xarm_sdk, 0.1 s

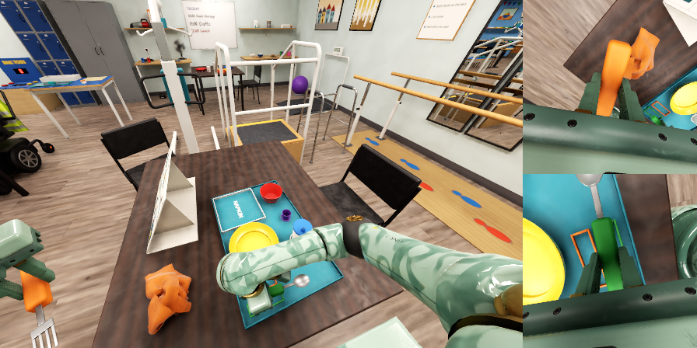R 287 -93 82, -2 -32 -95, -100 3 1, 25. L 371 331 322, 1 0 -100, 53 -85 0, 25. Base. Head -18 40. Camera 134 -26 677, 73 -24 -64, -31 -95 0
right.set_servo_cartesian([286.9, -93.4, 81.7, 179.4, -18.6, -91.3])
right.set_gripper_position(193)
left.set_servo_cartesian([371.2, 330.7, 322.4, 179.8, -0.5, 32.0])
left.set_gripper_position(193)
base.move(0.0, 0.0, 0.0)
head.move(-18.2, 40.0)

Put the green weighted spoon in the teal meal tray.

right.set_servo_cartesian([283.0, -87.4, 73.1, 179.5, -18.2, -85.8])
right.set_gripper_position(2)
left.set_servo_cartesian([371.4, 330.3, 322.6, 179.8, -0.5, 32.0])
left.set_gripper_position(116)
